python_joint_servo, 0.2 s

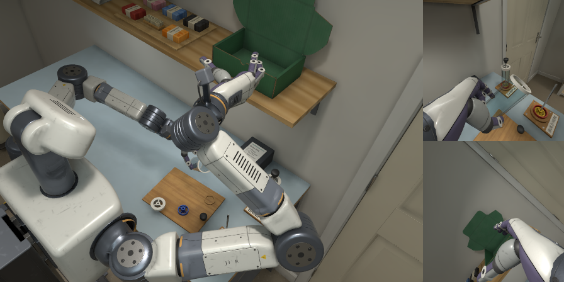R joints 100 45 -34 128 -126 93 -37, 453 -139 715, 63 78 0, 78 -63 -2, 96, tips 15 -12 123, 21 106 124, 4 106 125, -13 107 122, -28 104 102. L joints 84 42 -94 120 56 -39 78, 477 -26 230, -16 -52 -84, -91 41 -8, 28, tips 15 -17 124, 14 -76 125, 7 -45 63, -10 -43 56, -22 -42 51. Torso joints 793. Camera -70 -534 1160, 52 43 -74, 67 -74 3
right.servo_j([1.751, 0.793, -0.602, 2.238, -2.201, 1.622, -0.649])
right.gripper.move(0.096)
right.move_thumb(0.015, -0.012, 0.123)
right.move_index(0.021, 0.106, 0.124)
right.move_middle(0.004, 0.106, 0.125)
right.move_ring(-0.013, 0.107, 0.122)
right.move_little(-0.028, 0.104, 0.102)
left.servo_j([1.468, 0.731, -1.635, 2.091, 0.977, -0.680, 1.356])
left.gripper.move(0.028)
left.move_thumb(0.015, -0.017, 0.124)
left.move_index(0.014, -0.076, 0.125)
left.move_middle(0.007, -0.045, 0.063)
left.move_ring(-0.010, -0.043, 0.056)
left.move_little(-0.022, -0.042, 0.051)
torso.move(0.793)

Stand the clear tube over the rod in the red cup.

left.servo_j([1.383, 0.666, -1.534, 2.117, 0.888, -0.690, 1.563])
left.gripper.move(0.013)
left.move_thumb(0.016, -0.032, 0.122)
left.move_index(0.016, -0.062, 0.123)
left.move_middle(0.007, -0.044, 0.062)
left.move_little(-0.021, -0.042, 0.051)
